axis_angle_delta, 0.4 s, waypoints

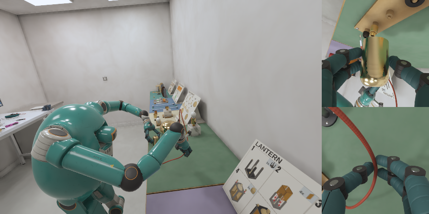R 581 -2 111, 22 42 -88, 66 -73 -18, 1, tips 0 -10 147, 12 8 147, -12 9 148. L 401 190 102, 32 -72 -62, 83 52 -18, 37, tips 0 28 145, 12 -27 147, -12 -27 147. Base. Camera 453 -738 643, 1 95 -30, 99 -5 -10

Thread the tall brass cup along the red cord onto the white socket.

right position: 0.1 -3.4 4.9; rotation: 0.59 0.64 -0.50 17.5; gripper: 0.0; thumb: 0.0 0.7 -0.3; index: 0.0 -0.5 -0.2; middle: 0.0 -0.7 -0.3
left position: -1.3 -1.6 2.5; rotation: 0.34 -0.30 0.89 1.7; gripper: 2.2; thumb: 0.0 -0.7 -0.2; index: 0.0 0.7 -0.2; middle: 0.0 0.7 -0.2
base: 0.0 0.0 0.0
